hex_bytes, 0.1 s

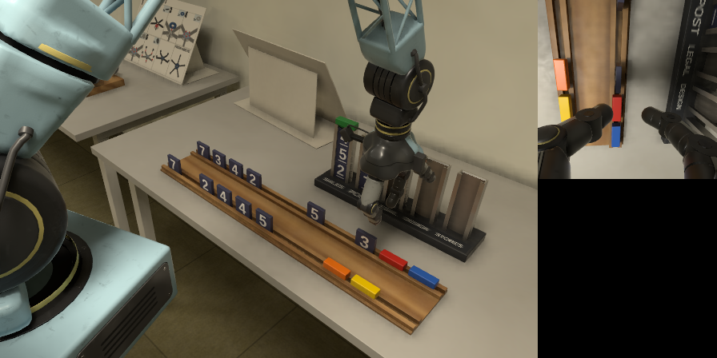R 226 542 701, 8 99 9, 69 -12 71, 34, tips 0 -30 176, 30 125 157, 0 28 178, -30 123 159. Camera 678, 0 56 83, 100 0 0

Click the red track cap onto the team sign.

7827DD8BC800800800C6C800800800800800800800800800800800800
